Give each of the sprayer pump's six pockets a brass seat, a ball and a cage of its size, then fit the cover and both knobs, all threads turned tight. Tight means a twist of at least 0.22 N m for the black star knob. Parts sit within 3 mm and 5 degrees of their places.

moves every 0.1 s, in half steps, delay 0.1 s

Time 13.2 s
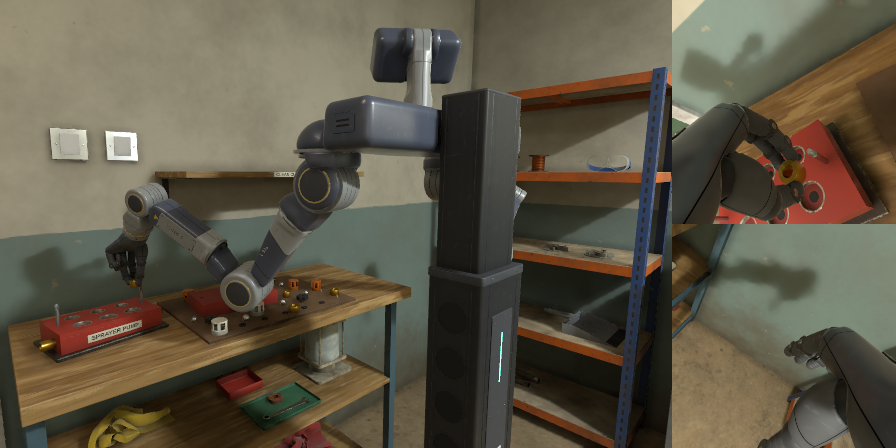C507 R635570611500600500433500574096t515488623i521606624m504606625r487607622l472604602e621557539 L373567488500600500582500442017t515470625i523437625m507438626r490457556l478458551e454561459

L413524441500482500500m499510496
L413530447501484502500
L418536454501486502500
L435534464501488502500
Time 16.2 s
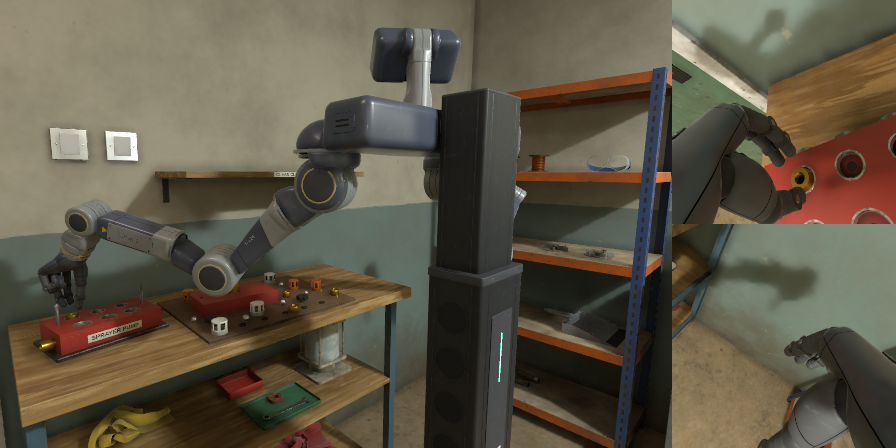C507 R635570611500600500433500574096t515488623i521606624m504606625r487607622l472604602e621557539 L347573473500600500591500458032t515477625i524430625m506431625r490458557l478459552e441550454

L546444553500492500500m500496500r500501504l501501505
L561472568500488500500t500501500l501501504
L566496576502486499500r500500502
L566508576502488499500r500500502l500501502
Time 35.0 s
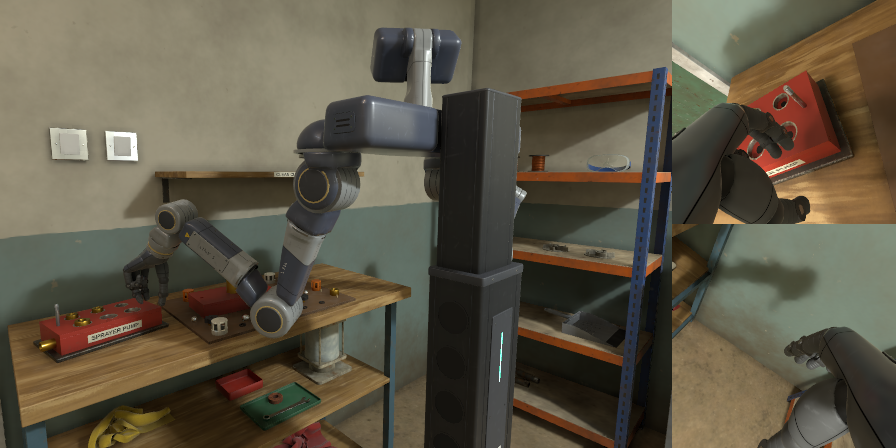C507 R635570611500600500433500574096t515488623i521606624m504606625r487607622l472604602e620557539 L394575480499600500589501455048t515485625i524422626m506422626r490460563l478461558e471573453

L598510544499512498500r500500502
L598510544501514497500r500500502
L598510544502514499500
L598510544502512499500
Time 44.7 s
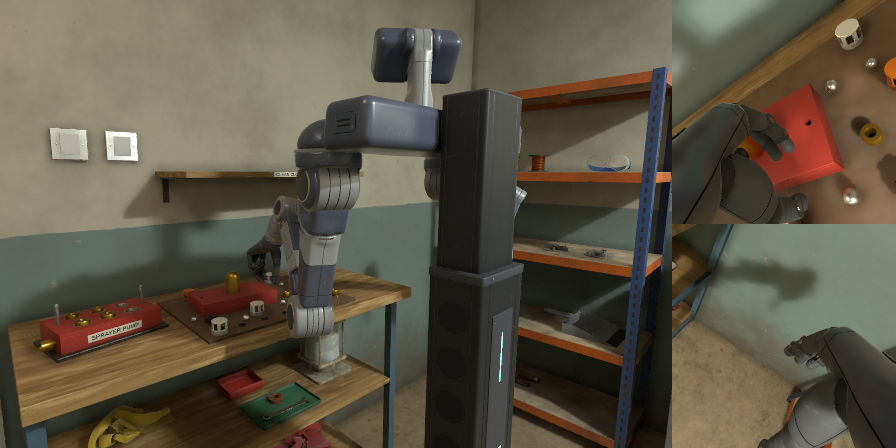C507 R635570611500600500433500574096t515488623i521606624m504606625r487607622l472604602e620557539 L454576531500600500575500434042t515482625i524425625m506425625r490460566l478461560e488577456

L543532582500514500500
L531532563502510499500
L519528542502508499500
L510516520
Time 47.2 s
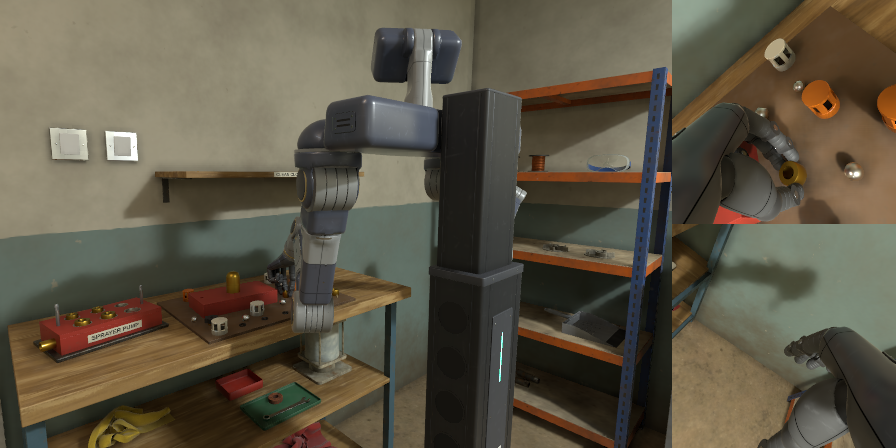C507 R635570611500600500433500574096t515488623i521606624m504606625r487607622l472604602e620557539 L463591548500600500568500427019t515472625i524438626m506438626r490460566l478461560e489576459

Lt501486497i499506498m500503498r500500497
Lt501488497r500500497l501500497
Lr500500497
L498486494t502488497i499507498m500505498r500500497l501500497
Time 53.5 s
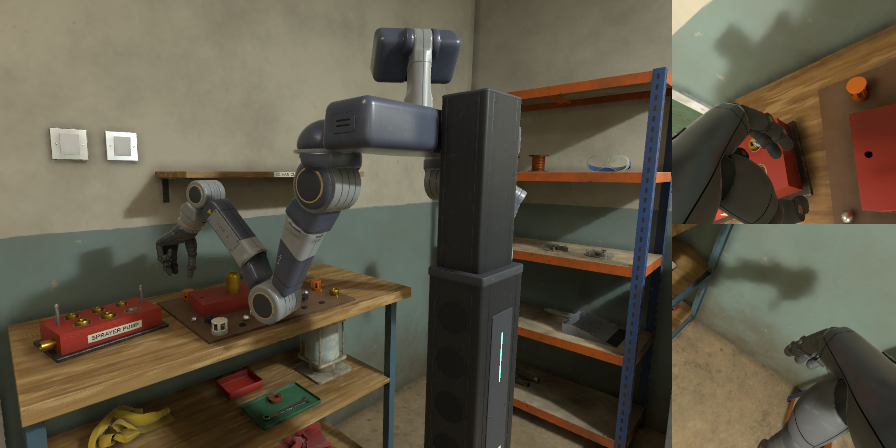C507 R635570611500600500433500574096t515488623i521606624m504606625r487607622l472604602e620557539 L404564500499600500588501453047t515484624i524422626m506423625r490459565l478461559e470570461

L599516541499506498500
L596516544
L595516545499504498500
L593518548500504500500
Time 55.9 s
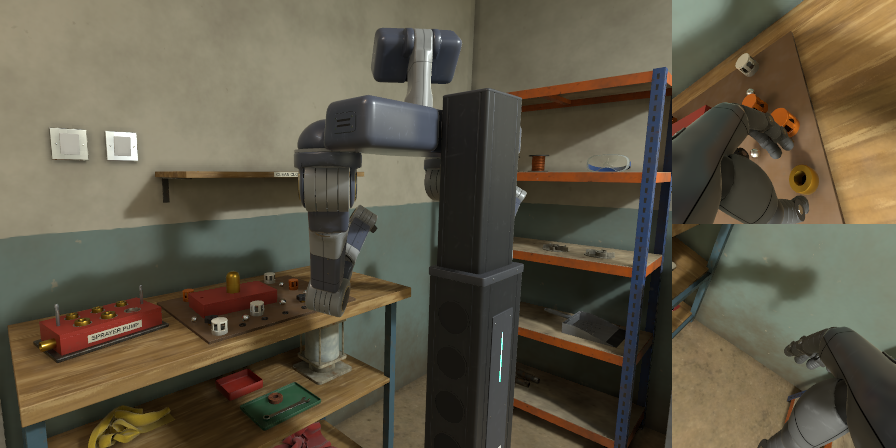C507 R635570611500600500433500574096t515488623i521606624m504606625r487607622l472604602e620557539 L501585554500600500581500441047t515484624i524422626m506423625r490460566l479461559e497571473

L498516496t500495500i500506499m500505500
L498532494
L500532494t500495500i500506500m500505500
L500522496t500496500i500504500m500505500
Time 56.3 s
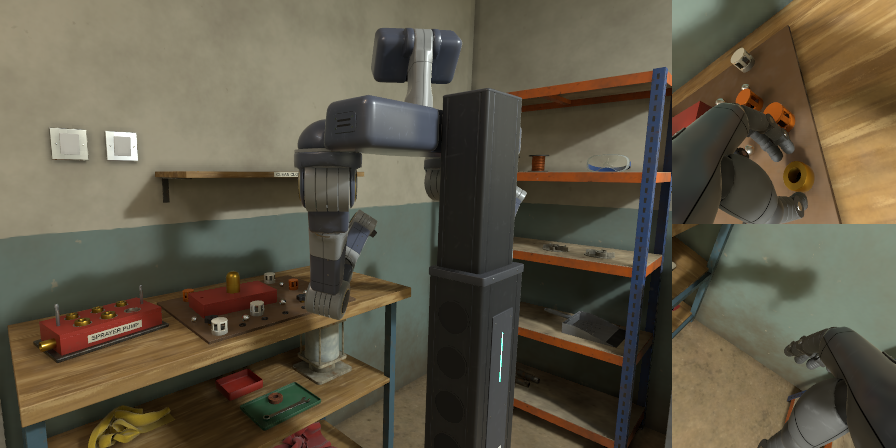C507 R635570611500600500433500574096t515488623i521606624m504606625r487607622l472604602e620557539 L501589554500600500581500442038t515480624i524427625m506427625r490460566l479461559e497572472

L501512497t500496500i500504500m500505500
Lt500496500i500505500m500505500
Lt500496500i500505500m500505500
Lt500496500i500505500m500505500
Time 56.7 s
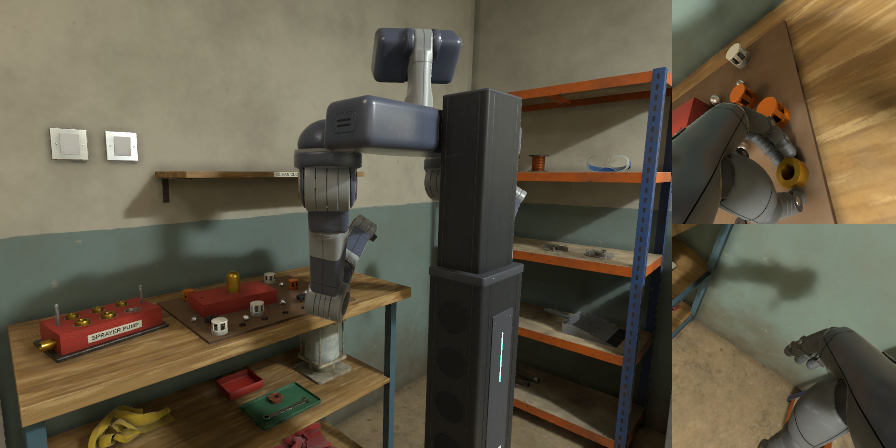C507 R635570611500600500433500574096t515488623i521606624m504606625r487607622l472604602e620557539 L501592554500600500581500442028t515476624i524432625m506433625r490460566l479461559e497572470

Lt500501500i500503500m500501500
Lt500494499m500502499
Lt501488497i499504499m500504498r500500497l500500498
Lt501484496i499505498m500506497
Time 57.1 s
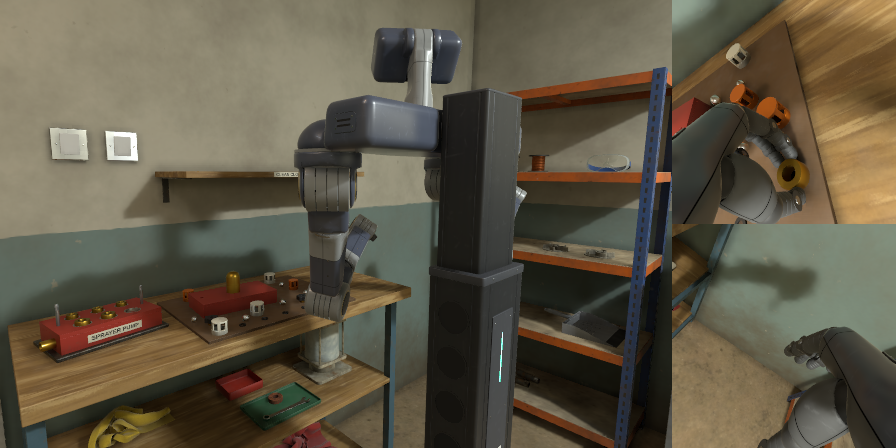C507 R635570611500600500433500574096t515488623i521606624m504606625r487607622l472604602e620557539 L501592554500600500581500441026t515475625i524435626m506434626r490460566l479461559e497572470

L498496496i499506498r500500497l501500497
L490476491t501485497i499508498m499508498r500500497
L477456481500498500500m499508498l501499498
L453452465500496500500r500500497l500500498
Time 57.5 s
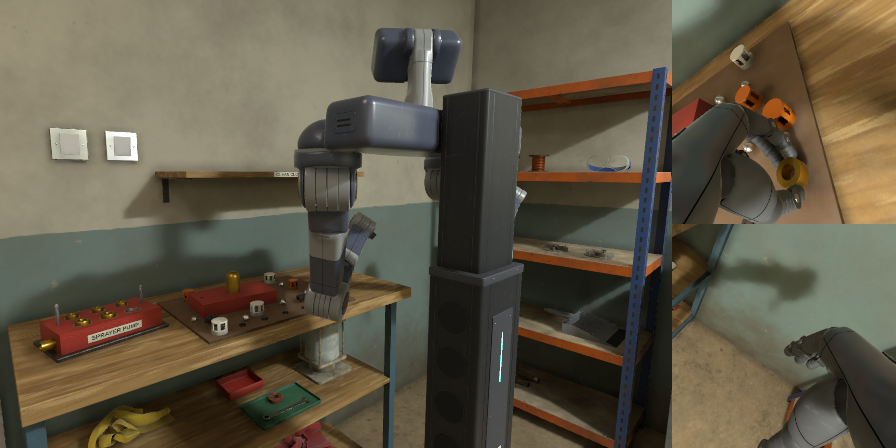C507 R635570611500600500433500574096t515488623i521606624m504606625r487607622l472604602e620557539 L499588553500600500581500442024t515474624i524435625m506435625r490460562l479460556e497572470

L430462447500492500500
L419476436500492500500r500499497l500500498
L416486433500492500500
L414490434498490501500
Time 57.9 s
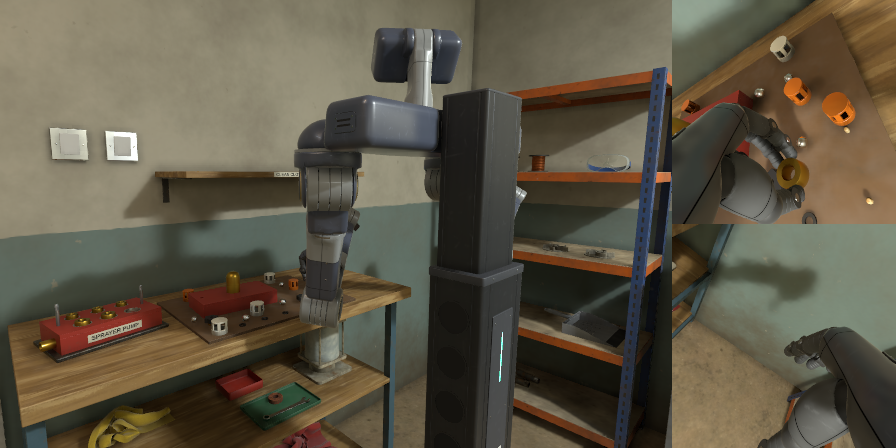C507 R635570611500600500433500574096t515488623i521606624m504606625r487607622l472604602e620557539 L484581542500600501584500446024t515474625i524435626m506435626r490460559l478460553e494574465

L415492436498490501500t501485496r500499498l500499498
L415492436500490500500
L415492436501492502500
L414492434501492502500r500498499l500499499
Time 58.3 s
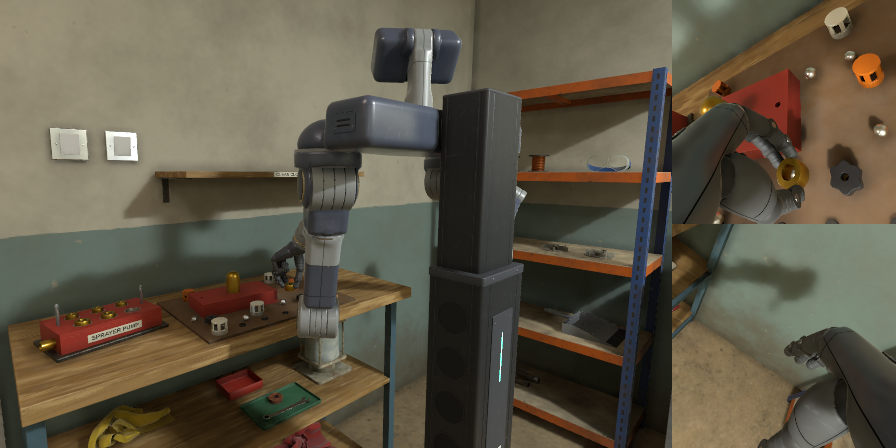C507 R635570611500600500433500574096t515488623i521606624m504606625r487607622l472604602e620557539 L465580528500600500588500452024t515474625i524435626m506435626r490459556l478459551e492577455

L416492433500490500500
L416492433500490500500
L415492436500492500500
L413492437498490501500
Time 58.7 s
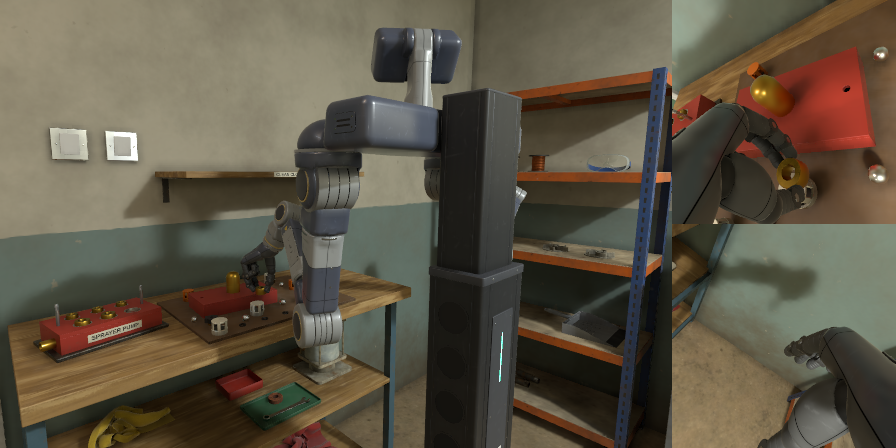C507 R635570611500600500433500574096t515488623i521606624m504606625r487607622l472604602e620557539 L447578514500600501591500458024t515474625i524435626m506435626r490457556l478458551e492579449

L411492437498490501500
L411492442501490502500
L410492444501490502500
L408494445500490500500
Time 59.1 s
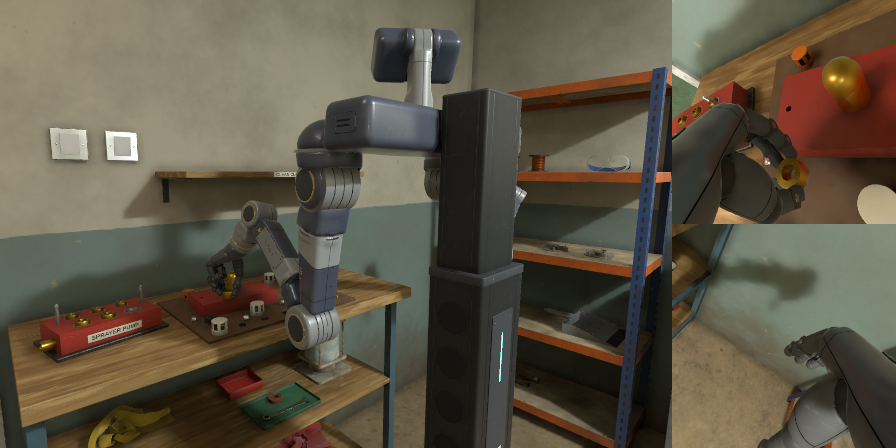C507 R635570611500600500433500574096t515488623i521606624m504606625r487607622l472604602e620557539 L428577501500600500594500465024t515474625i524435626m506435626r490457556l478458550e490579449

L405494449500492500500
L404496456501492502500
L401496461501490502500
L398496469500490500500
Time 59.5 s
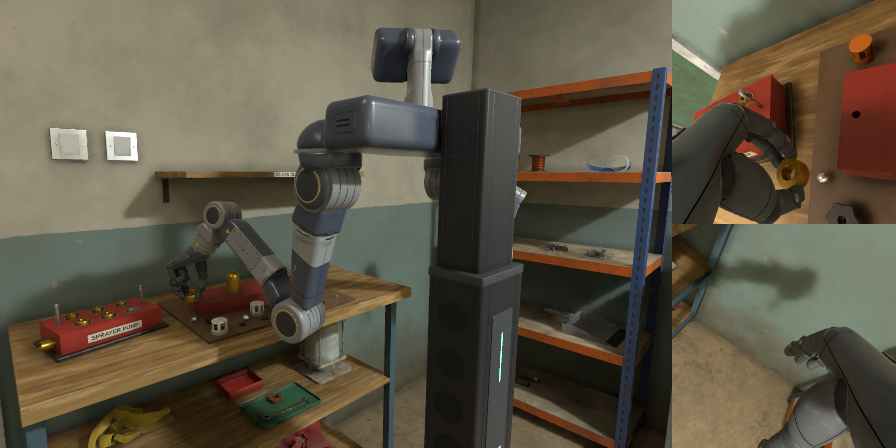C507 R635570611500600500433500574096t515488623i521606624m504606625r487607622l472604602e620557539 L407576491500600500596500471024t515474625i524435626m506435626r490457556l478458550e482576453

L397496476500490500500
L399500481501490502500
L404502483501492502500
L423506487499494503500
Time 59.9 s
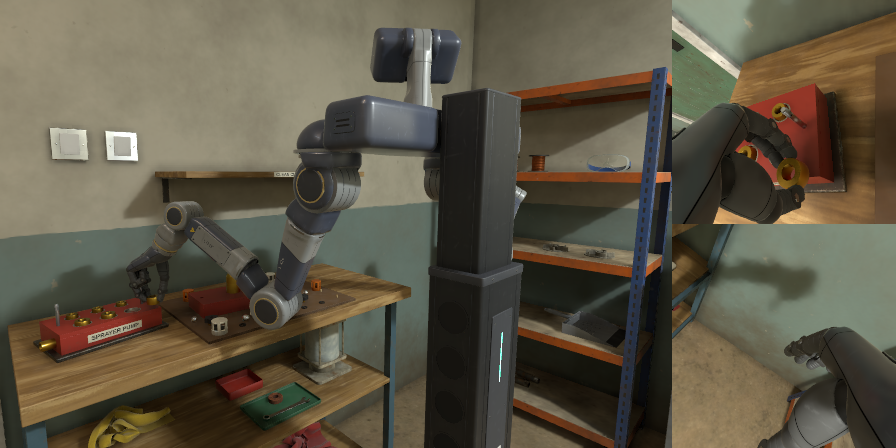C507 R635570611500600500433500574096t515488623i521606624m504606625r487607622l472604602e620557539 L384576487501600500597499478024t515474625i524435626m506435626r490457556l478458550e469571459

L448510489499494503500
L474508496
hold
hold
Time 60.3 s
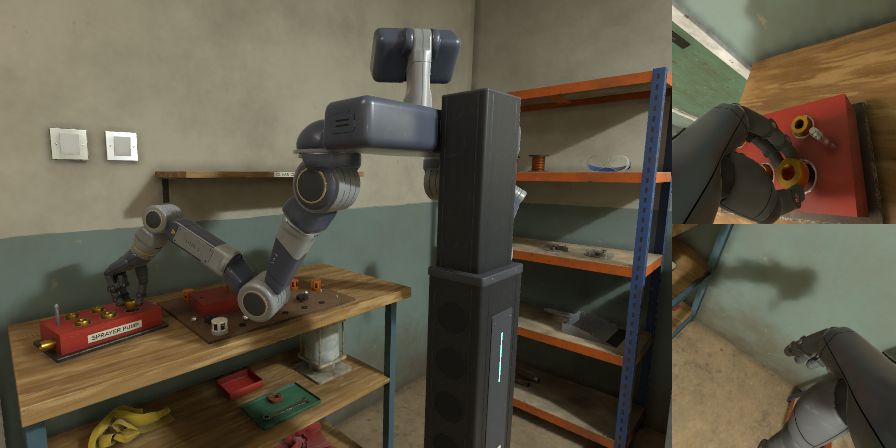C507 R635570611500600500433500574096t515488623i521606624m504606625r487607622l472604602e620557539 L374578485500600500598500481024t515474625i524435626m506435626r490457556l478458550e463567460

hold
hold
hold
L501504497
L501510497
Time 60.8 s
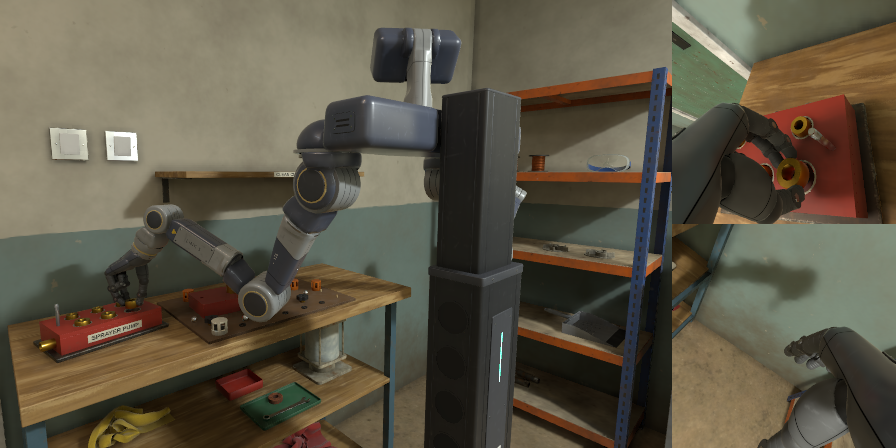C507 R635570611500600500433500574096t515488623i521606624m504606625r487607622l472604602e620557539 L375578485500600500598500481024t515474625i524435626m506435626r490457556l478458550e463567460

L501514497
L499514498
L499510498
hold
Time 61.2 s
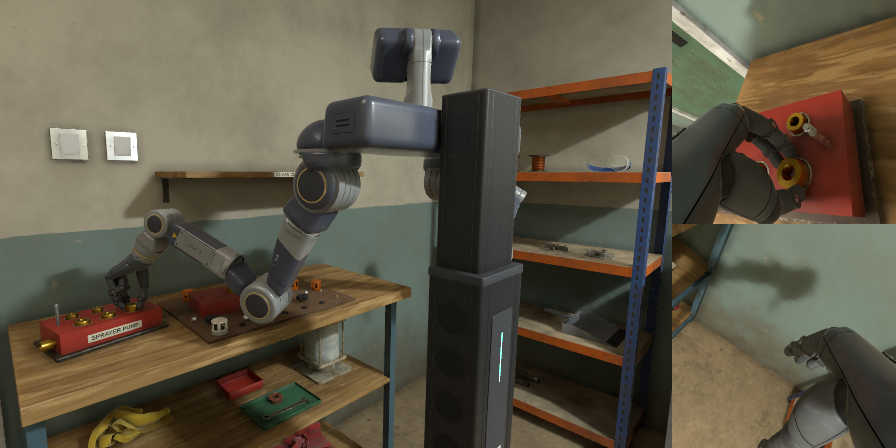C507 R635570611500600500433500574096t515488623i521606624m504606625r487607622l472604602e620557539 L375581485500600500598500481024t515474625i524435626m506435626r490457556l478458550e464568460

hold
L501498497t501489497i499506498m500506498
Lt500496499i500502499m500502499
L499496498t500501500i500499500m500499500
L501490497t500502500i500498500m500498500
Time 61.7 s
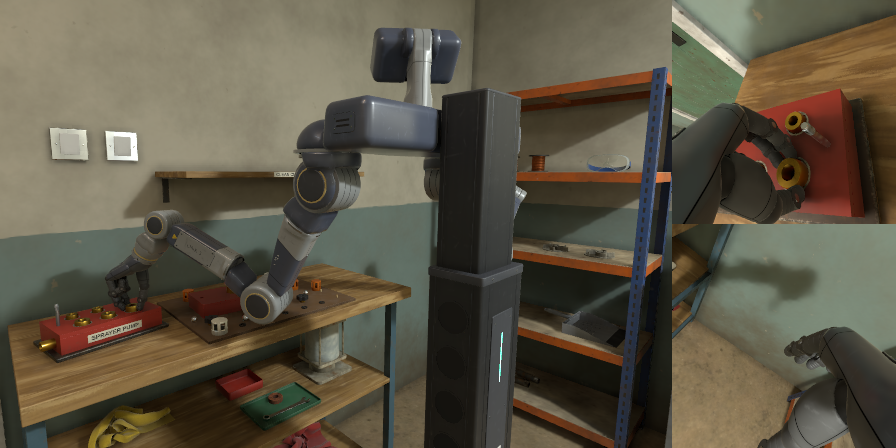C507 R635570611500600500433500574096t515488623i521606624m504606625r487607622l472604602e620557539 L375581485500600500598500481025t515474624i524435625m506435626r490457556l478458550e464568460

L504468498500502500500t500503500i500497500m500497500
L507446501500504500500t500504500i500496500m500496500
L524438505502516499500t500504500i500494500m500494500r500502504l501502504
L542448508502528499500r500501504l500501503
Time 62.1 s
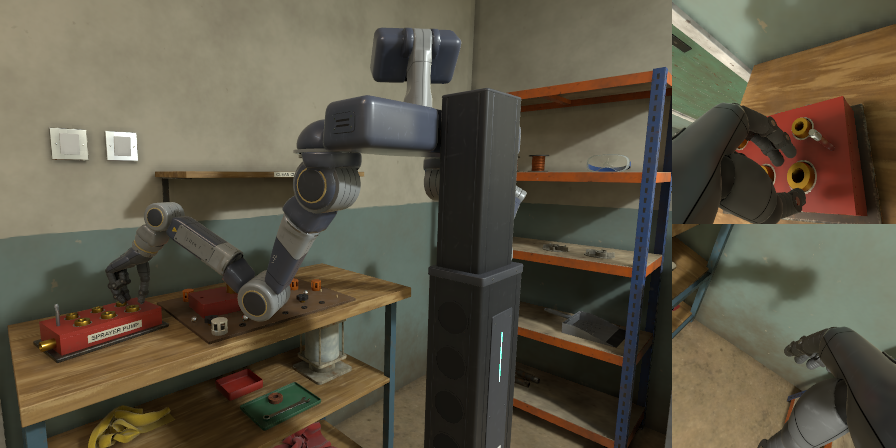C507 R635570611500600500433500574096t515488623i521606624m504606625r487607622l472604602e620557539 L375575486500600500598500479032t514478625i524431625m506431626r490457556l478458550e462566461

L554480510500534500500r500502507l501502505
L560516514500536500500r500501504
L560532514500538500500t501500500r500500503l500500502
L560536514500538500500r500500502l500500502
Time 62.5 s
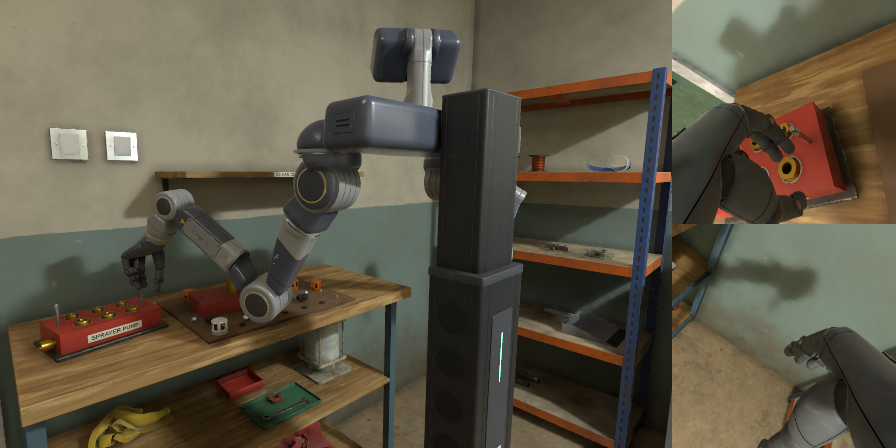C507 R635570611500600500433500574096t515488623i521606624m504606625r487607622l472604602e620557539 L386570489499600500590500457039t514480625i524427625m506427626r490459562l479461556e465569459

L560536514501538497500
L560536514501538497500r500500502
L557536513500538500500r500500502l500500502
L555536512500536500500
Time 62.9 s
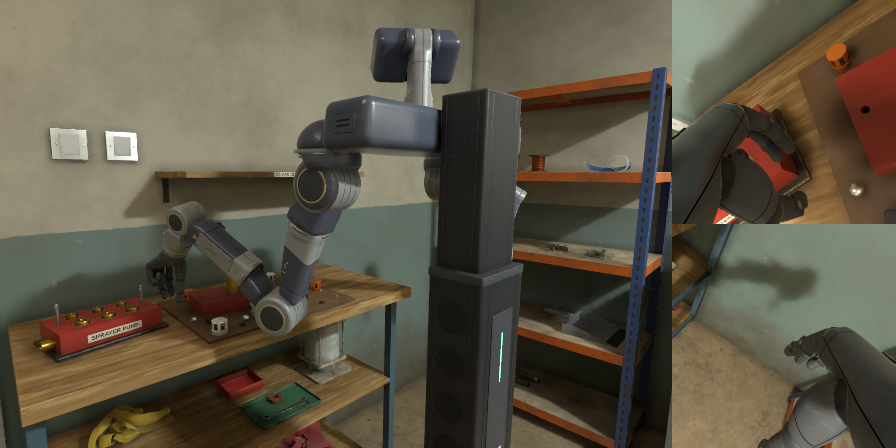C507 R635570611500600500433500574096t515488623i521606624m504606625r487607622l472604602e620557539 L399578492500600500574500433039t515480625i524427625m506427626r490459564l478461558e474574454

L543536510501528497500r500501501
L531530507501520497500l501500501
L516518502500510500500
hold
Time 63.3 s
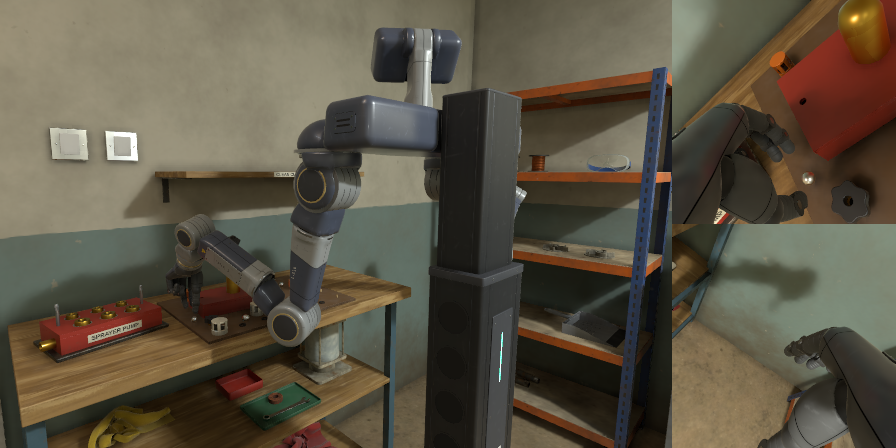C507 R635570611500600500433500574096t515488623i521606624m504606625r487607622l472604602e620557539 L409585495500600500558500418039t515480625i524427625m506427626r490460566l478461559e481577450

hold
hold
hold
L498518496t500495500i500504500m500505500
L497534497i500505500m500506500
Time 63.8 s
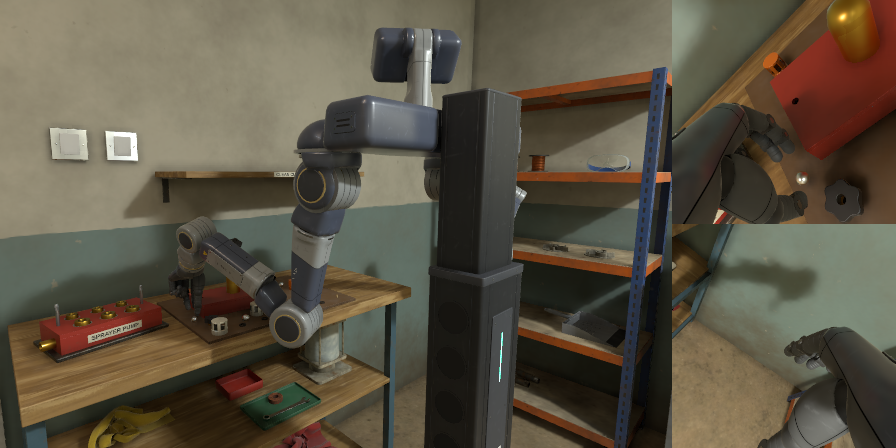C507 R635570611500600500433500574096t515488623i521606624m504606625r487607622l472604602e620557539 L410586495500600500557500418038t515480625i524427625m506427626r490460566l479461560e481577449

L498534496t500495500i500505500m500506500
L499526498t500495500i500505500m500506500
L501514497t500496500i500505500m500506500
Lt500495500i500505500m500506500
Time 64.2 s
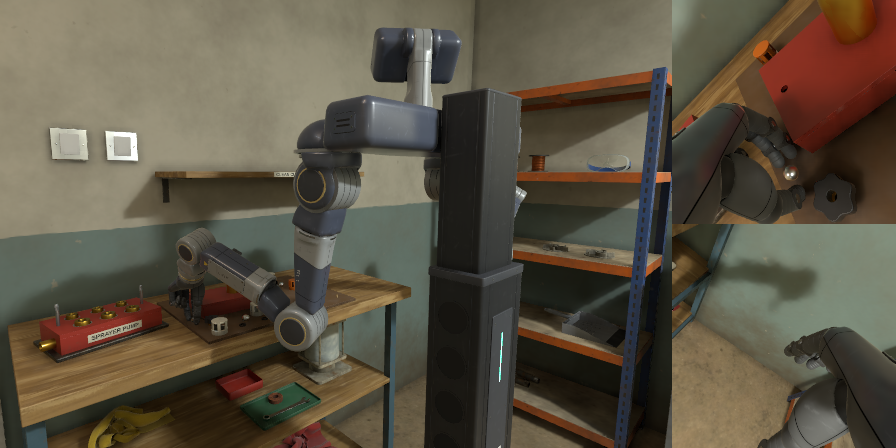C507 R635570611500600500433500574096t515488623i521606624m504606625r487607622l472604602e620557539 L409593495500600500557500418025t515474625i524434625m506435626r490460566l479461560e484578448

Lt500495500i500505500m500506500
L499502498t500495500i500505500m500506500
Lt500494500i500505500m500506500
Lt500493499i500506500m500506499
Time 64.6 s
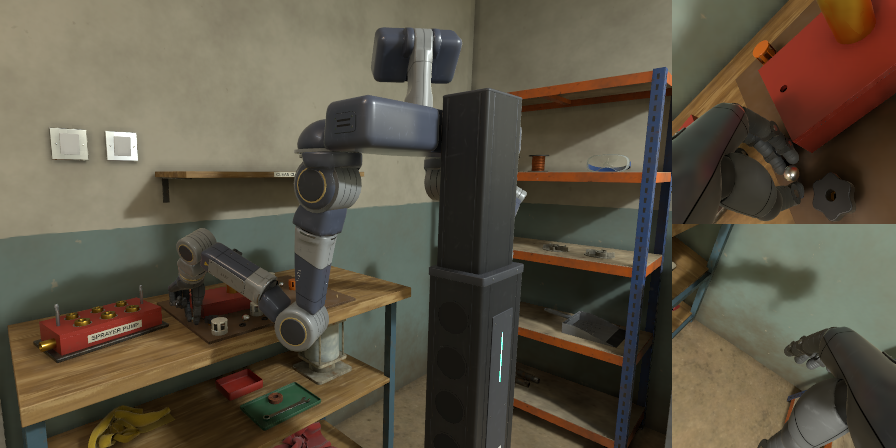C507 R635570611500600500433500574096t515488623i521606624m504606625r487607622l472604602e620557539 L410593495500600500557500418014t515470625i524440626m506443626r490460566l479461560e484578447

Lt500492499i500506500m500506499
Lt500496499i500501499m500501499
L497500497t500492498i499502499m500502499r500500499l500500499
L490480496500498500500t501490497i499503498m500502498r500500497l500500497
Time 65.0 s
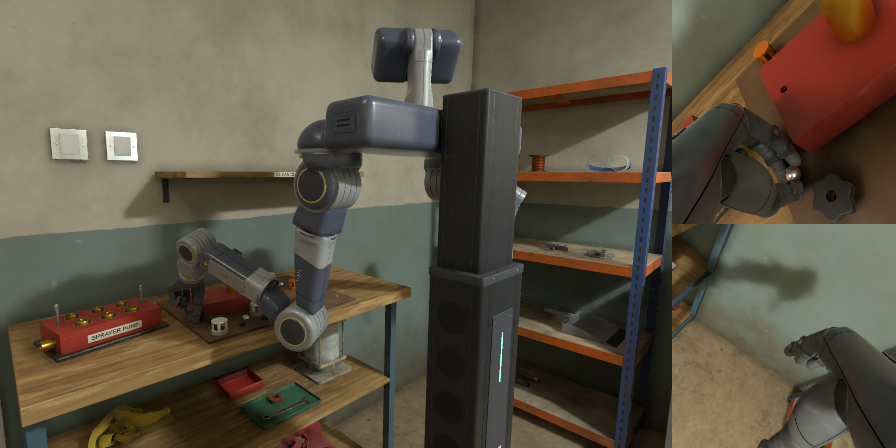C507 R635570611500600500433500574096t515488623i521606624m504606625r487607622l472604602e620557539 L409593495500600500557500418009t515469625i524443626m506446625r490460566l479461560e484578448

L479456491500494500500i499505498m500503498
L458440483502486499500t501492498r500500497l500500497
L437436474502480499500t500494498m500503499r500500497l500500498
L422446468500476500500l500500498
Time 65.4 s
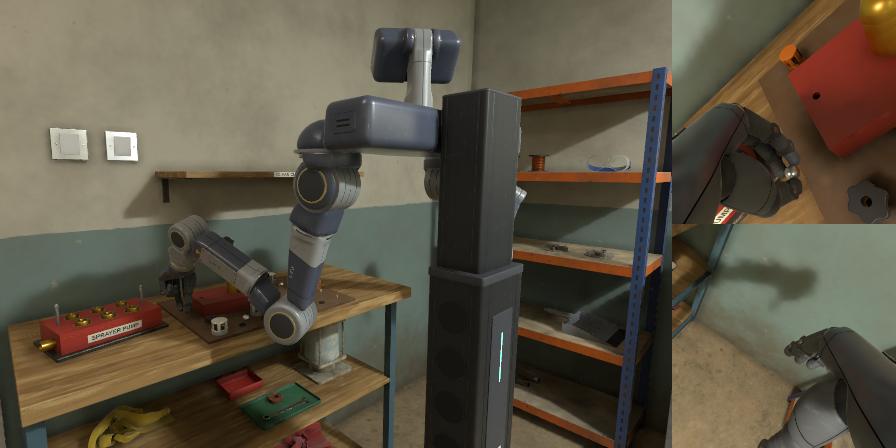C507 R635570611500600500433500574096t515488623i521606624m504606625r487607622l472604602e620557539 L403583493500600500563500422008t515467625i525442625m506446625r491460563l479461556e478576451

L412462465500474500500r499499498l500499498
L407474463500474500500i499504499
L405482464501474502500
L405490464501474502500t501492498i498505499r500499499
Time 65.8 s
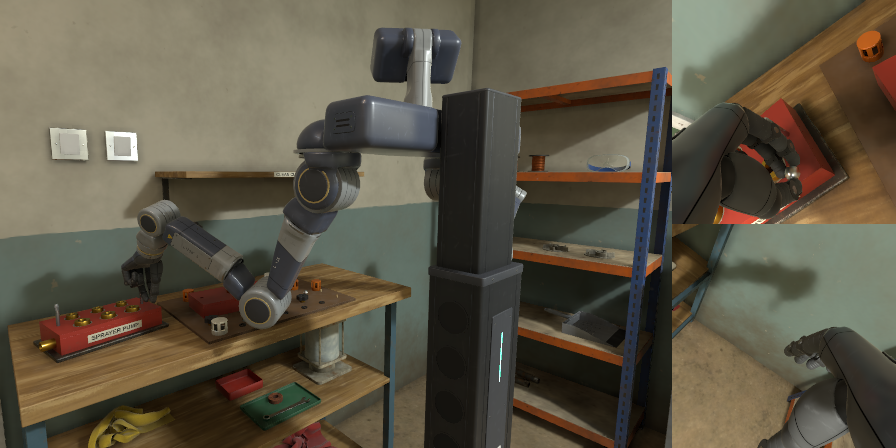C507 R635570611500600500433500574096t515488623i521606624m504606625r487607622l472604602e620557539 L383575486501600500576500435008t515467624i524442625m506446625r490459560l478460554e464569456

L404496462498474501500t501491498r500499498l500500499
L404498462498474501500m500503499
L405500464501474502500i499506498r500499498l500499499
L409506464501476502500
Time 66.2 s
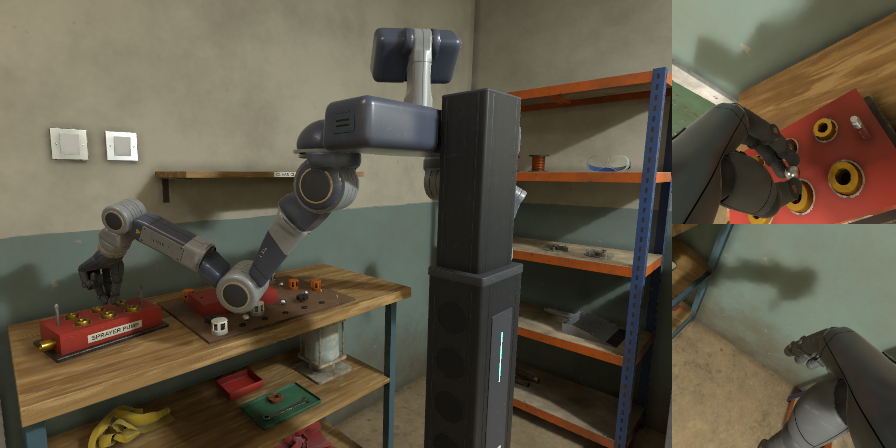C507 R635570611500600500433500574096t515488623i521606624m504606625r487607622l472604602e621557539 L362575478501600500587499451008t515467625i524442626m506446625r490459559l478459553e452561457

L417510467499478503500
L441514477499484503500
L464518487501490502500
L484512494
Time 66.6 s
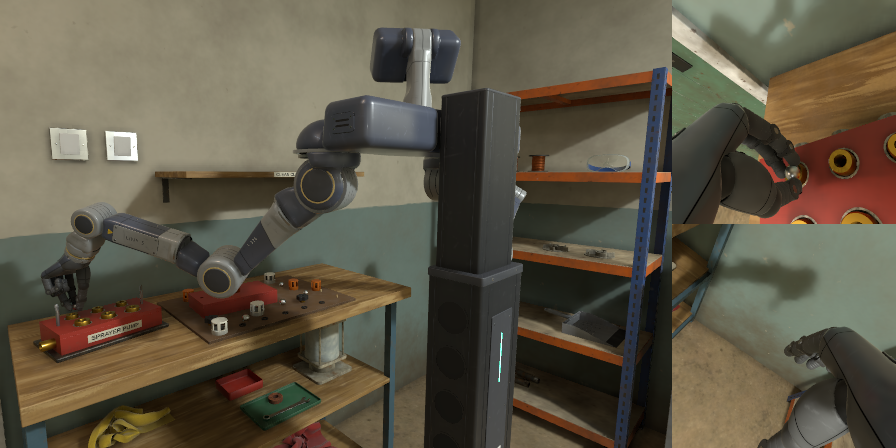C507 R635570611500600500433500574096t515488623i521606624m504606625r487607622l472604602e621557539 L347577473501600500593499464008t515467625i524442626m506446625r490458558l478459553e442552456

L497504497t501493498
L501500497499500503500i499505498m500502499
Lr500500501l501501501
hold
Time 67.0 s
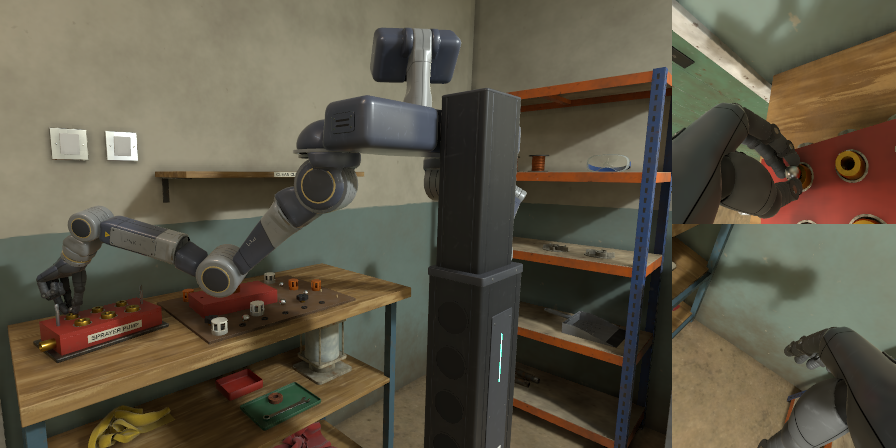C507 R635570611500600500433500574096t515488623i521606624m504606625r487607622l472604602e621557539 L345578472500600500594500465008t515467625i524442626m506446625r490458558l478459553e442551455

L501502497r500500501
hold
L502502495
L501502497
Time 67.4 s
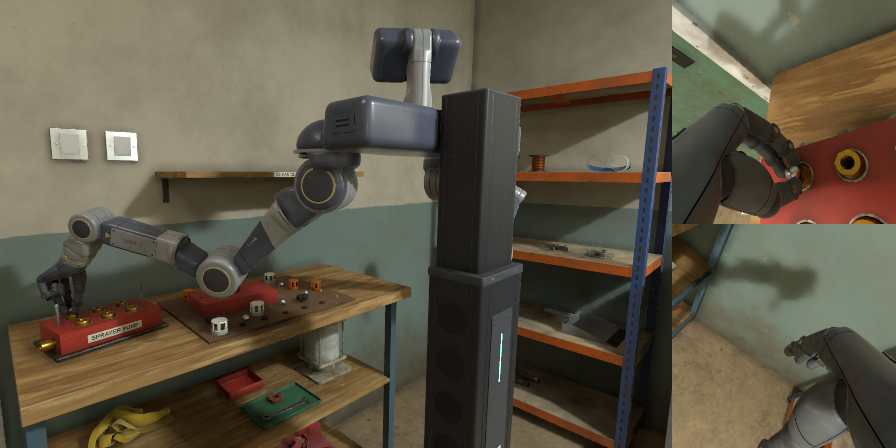C507 R635570611500600500433500574096t515488623i521606624m504606625r487607622l472604602e621557539 L346579472500600500594500465008t515467625i524442626m506446625r490458559l479460554e442552455

L501502497
hold
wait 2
L501500497502502499500t501495499i499504499
L501500497502506499500t500498500i500501500m500501500
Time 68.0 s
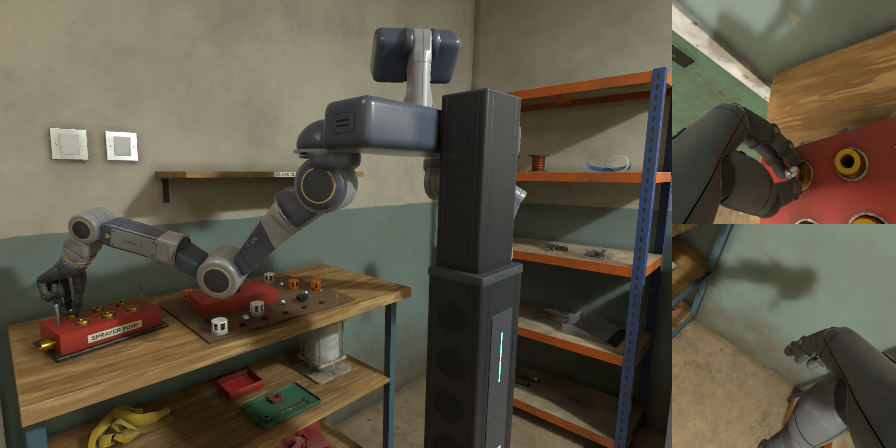C507 R635570611500600500433500574096t515488623i521606624m504606625r487607622l472604602e620557539 L346579472500600500594500465008t515467625i524442626m506446625r490458559l479460554e442552455

L501500497500508500500t500501500i500499500m500499500
L499500498500508500500t500502500i500498500m500497500
L499498498500506500500t500503500i500497500m500496500
L502492499500506500500t500504500i500496500m500495501
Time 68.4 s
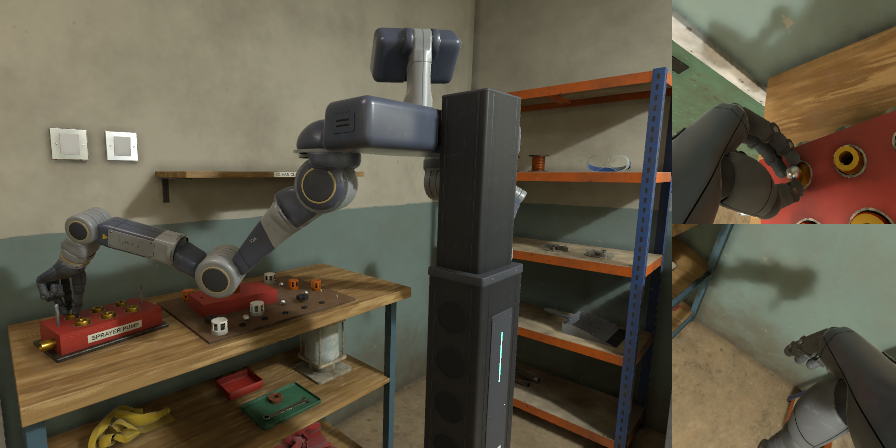C507 R635570611500600500433500574096t515488623i521606624m504606625r487607622l472604602e620557539 L346579472500600500592500460012t515469625i524440626m506445625r490458559l479460554e442551454

L512472502t500510499i500489499m500485500r500501503l500500502
L528454504t500508500i499489500m500486500r500502503
L559458512500502500500t500505500r500502504
L586472520t500501500m500496500r500501503l500500502
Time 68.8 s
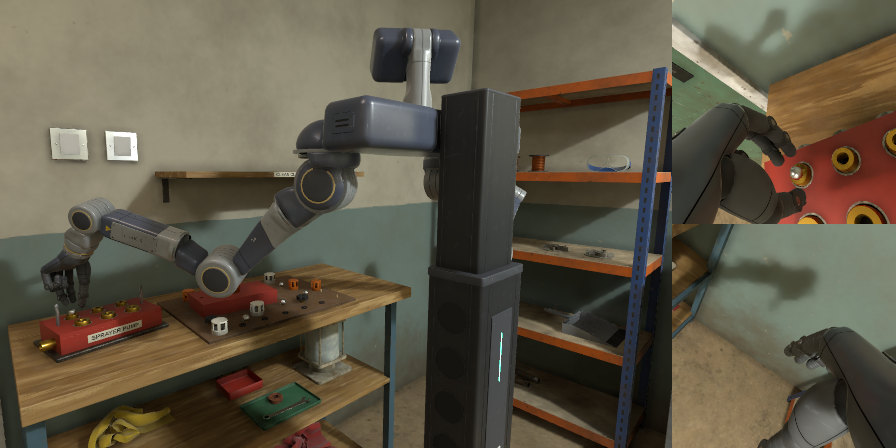C507 R635570611500600500433500574096t515488623i521606624m504606625r487607622l472604602e620557539 L350572473500600500591500458033t515478625i524429626m506430625r490460562l478460555e442551455

L601490525500502500500
L606504525r500500502l500500502
L608512525501504497500
L606514525r500500502
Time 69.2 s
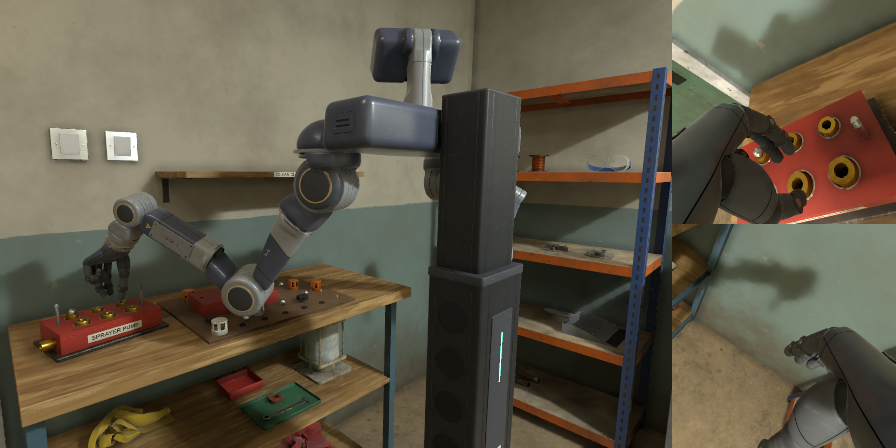C507 R635570611500600500433500574096t515488623i521606624m504606625r487607622l472604602e621557539 L371571478499600500590501457035t515478625i523428626m506428625r490460565l478460558e454563457

L606516525l501501502
L606518525499502498500
L606520525499504498500l500501501
L606520525
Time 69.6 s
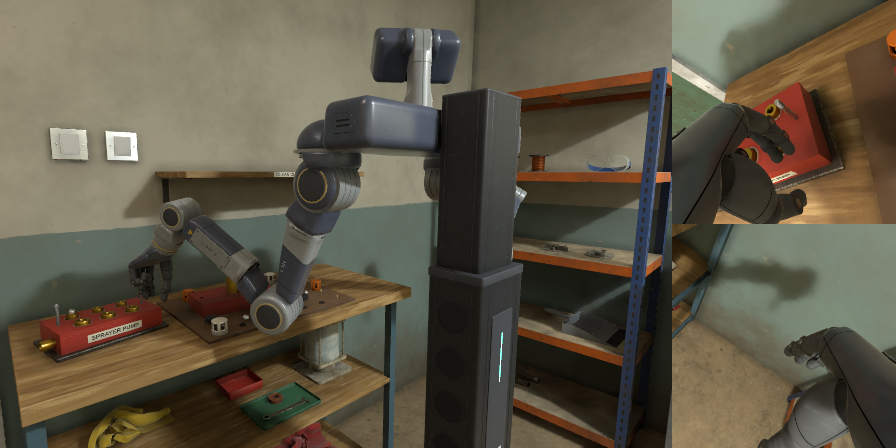C507 R635570611500600500433500574096t515488623i521606624m504606625r487607622l472604602e620557539 L394574484499600500589501455035t515478625i523428626m506428625r490460566l479461559e470572455

L603520524
L603522524501502497500
L603522524499504498500
L603520524
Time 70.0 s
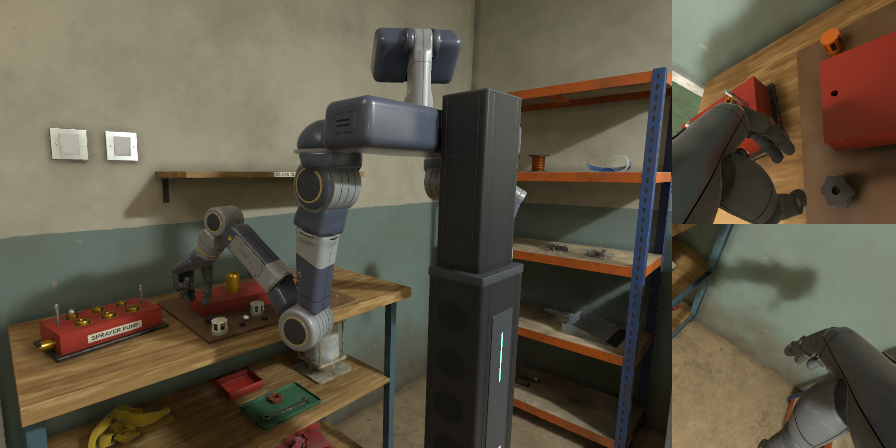C507 R635570611500600500433500574096t515488623i521606624m504606625r487607622l472604602e620557539 L417579490500600500589500453035t515478625i523428626m506428625r490460566l478461559e487578448

L601520523502502499500l501500500
L594522522502502499500
L573522515
L550520510499502498500
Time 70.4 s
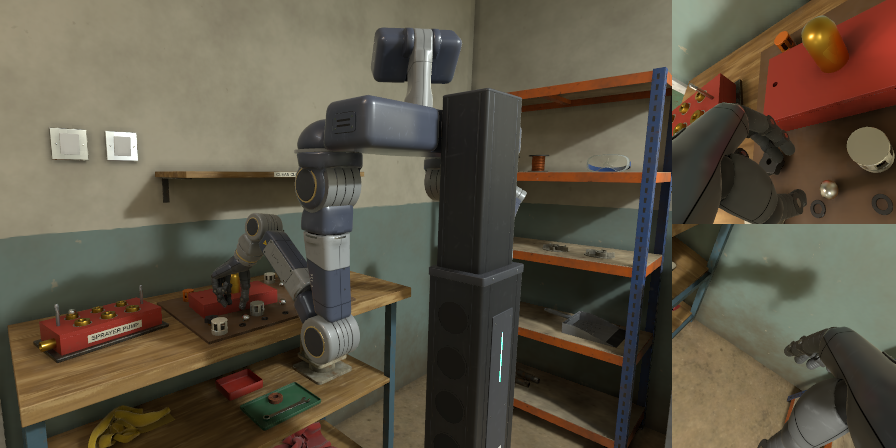C507 R635570611500600500433500574096t515488623i521606624m504606625r487607622l472604602e620557539 L438583495499600500588501452035t515478625i523428626m506428625r490460566l479461559e499580436

L526512504
hold
hold
hold
hold
